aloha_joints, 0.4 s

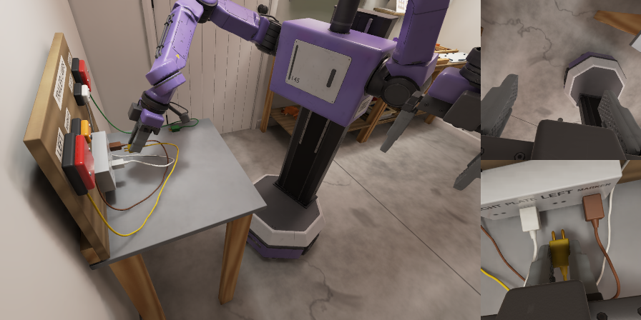R joints 116 26 49 83 70 66 -121, 668 -198 863, 47 -17 -87, -33 -94 0, 21. L joints 165 -14 -32 95 48 -94 -5, 454 368 1085, 0 0 -100, 0 -100 0, 94. Torso joints 647. Base. Camera 853 338 1289, -58 -48 -66, -70 71 10
[2.872, -0.236, -0.561, 1.667, 0.840, -1.645, -0.086, 1.00, 2.026, 0.451, 0.847, 1.445, 1.215, 1.144, -2.106, 0.22, 0.647, 0.000, 0.000, 0.000]

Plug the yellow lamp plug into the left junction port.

[2.873, -0.237, -0.561, 1.668, 0.840, -1.645, -0.086, 1.00, 1.949, 0.432, 0.852, 1.314, 1.239, 1.094, -2.171, 0.00, 0.647, 0.000, 0.000, 0.000]
